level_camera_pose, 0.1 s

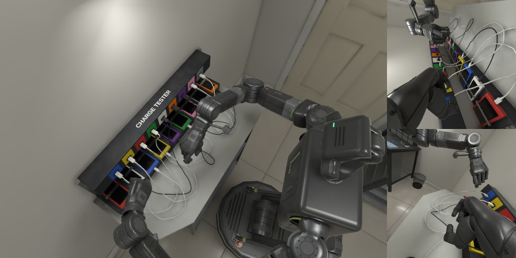R -10 898 348, -2 97 -23, -64 -19 -75, 11, tips 18 29 106, 17 65 108, 6 43 74, -10 41 66, -21 39 60. L -228 847 211, -58 71 39, -56 0 -83, 10, tips 17 -29 106, 17 -65 108, 6 -43 74, -10 -40 65, -21 -39 60. Base. Camera 1049, -1 88 48, 100 1 0
R497724337498597477436481425011t500500500i500500500m500500500r500500500l500500500 L443712303442571539444500417010t500500500i500500500m500500500r500500500l500500500 B500500500

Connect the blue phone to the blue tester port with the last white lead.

R508721348499597477436481425011t500500501r500500499 L449711297442571540443500418010t500501500r500500499l501500500
